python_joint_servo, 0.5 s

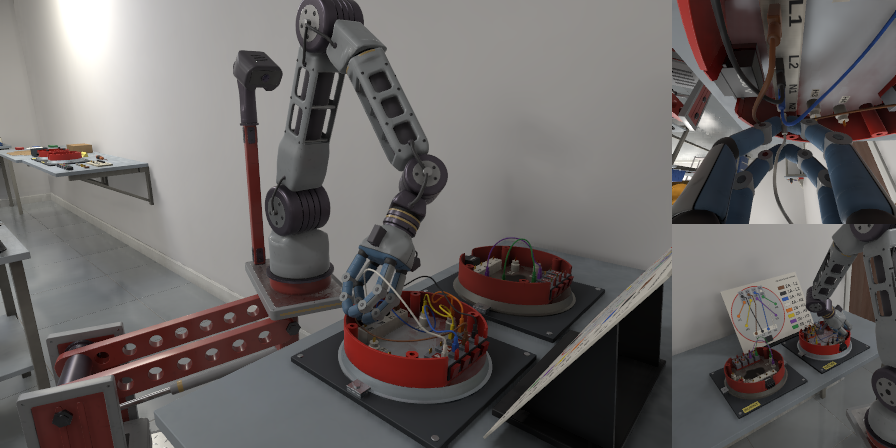R joints 72 14 130 -57 50 41, 289 -433 80, -60 -23 -77, 36 -93 0, 0, tips 18 -7 145, 18 8 146, -18 6 147, -18 -4 147. Torso joints 285. Base. Camera 22 -1037 414, 34 90 -27, 93 -36 -2
arm.servo_j([1.253, 0.251, 2.274, -0.993, 0.866, 0.711])
arm.gripper.move(0.000)
arm.move_thumb(0.018, -0.007, 0.145)
arm.move_index(0.018, 0.008, 0.146)
arm.move_middle(-0.018, 0.006, 0.147)
arm.move_ring(-0.018, -0.004, 0.147)
torso.move(0.285)
base.move(0.000, 0.000, 0.000)

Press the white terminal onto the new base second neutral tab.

arm.servo_j([1.256, 0.260, 2.276, -1.004, 0.859, 0.722])
arm.move_thumb(0.018, 0.016, 0.131)
arm.move_index(0.018, -0.028, 0.122)
arm.move_middle(-0.018, -0.032, 0.120)
arm.move_ring(-0.018, 0.034, 0.119)
